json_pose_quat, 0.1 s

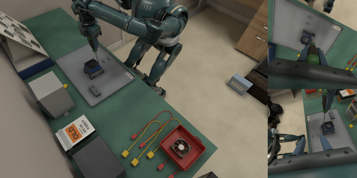R 415 -80 231, 0 71 -71, 100 0 1, 48. L 501 72 220, 1 -1 -100, -17 99 -1, 29. Base. Camera 774 722 778, -37 -44 -82, -76 65 -1
{"right": {"position": [0.415, -0.080, 0.231], "rotation": [0.270, -0.651, -0.655, -0.273], "gripper": 0.048}, "left": {"position": [0.501, 0.072, 0.220], "rotation": [0.004, -0.085, 0.996, -0.003], "gripper": 0.029}, "base": [0.000, 0.000, 0.000]}

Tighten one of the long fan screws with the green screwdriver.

{"left": {"position": [0.501, 0.071, 0.220], "rotation": [0.004, -0.122, 0.992, -0.003], "gripper": 0.000}}
